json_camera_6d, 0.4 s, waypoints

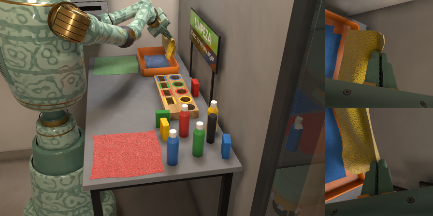R 37 -381 1707, 57 41 71, 74 -63 -23, 2. L 10 -464 1850, 50 33 80, 75 -62 -22, 2. Base. Camera 763, 0 -85 -52
{"right": {"position": [0.037, -0.381, 1.707], "rotation": [-0.354, -0.656, 0.666, 0.738, -0.634, -0.233], "gripper": 0.002}, "left": {"position": [0.010, -0.464, 1.850], "rotation": [-0.430, -0.710, 0.557, 0.751, -0.624, -0.216], "gripper": 0.002}, "base": [0.000, 0.000, 0.000]}

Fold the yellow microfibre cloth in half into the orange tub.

{"right": {"position": [0.038, -0.377, 1.710], "rotation": [-0.356, -0.656, 0.666, 0.731, -0.640, -0.239], "gripper": 0.001}, "left": {"position": [0.012, -0.459, 1.854], "rotation": [-0.433, -0.708, 0.557, 0.744, -0.630, -0.223], "gripper": 0.001}, "base": [0.000, 0.000, 0.000]}
